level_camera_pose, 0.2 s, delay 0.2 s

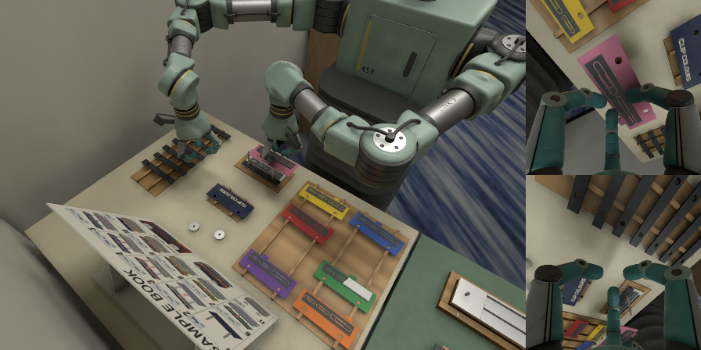R -174 621 594, 5 100 5, 62 -7 78, 30, tips 0 -23 132, 19 12 132, -20 12 132. L 46 617 580, -2 100 -4, -61 -5 -79, 24, tips 0 26 133, 13 -10 131, -14 -10 131. Base. Camera 708, 1 77 64, 100 -1 0
R456655399505600505562493578030t500500500i500500500m500500500 L512654395498600496439495421024t500500500i500500500m500500500 B500500500

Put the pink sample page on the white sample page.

R428659399506599508562490578030 L504658404496600494438493422009t500495497i499503499m501503499
